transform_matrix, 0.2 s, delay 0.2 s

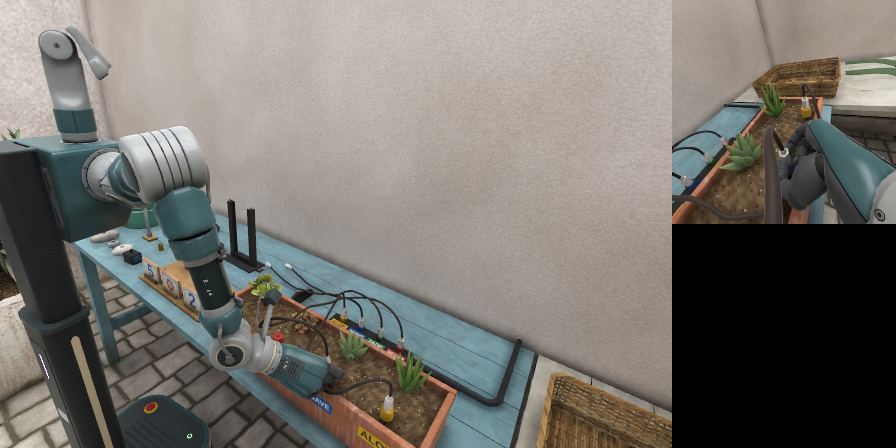R 96 -677 132, 74 -8 -67, -9 -100 1, 3, tips 19 35 106, 18 63 108, 6 43 71, -10 40 62, -22 40 57. Base. Camera -375 -915 690, 82 42 -40, 48 -88 6
matrix: 0.668 -0.091 0.738 0.096 -0.051 -0.996 -0.077 -0.677 0.742 0.014 -0.670 0.132; gripper: 0.003; thumb: 0.019 0.035 0.106; index: 0.018 0.063 0.108; middle: 0.006 0.043 0.071; ring: -0.010 0.040 0.062; little: -0.022 0.040 0.057
base: 0.000 0.000 0.000

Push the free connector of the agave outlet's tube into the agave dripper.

matrix: 0.665 -0.091 0.741 0.096 -0.053 -0.996 -0.075 -0.679 0.745 0.011 -0.667 0.162; gripper: 0.011; thumb: 0.017 0.028 0.106; index: 0.018 0.065 0.108; middle: 0.006 0.043 0.073; ring: -0.010 0.040 0.068; little: -0.022 0.040 0.058
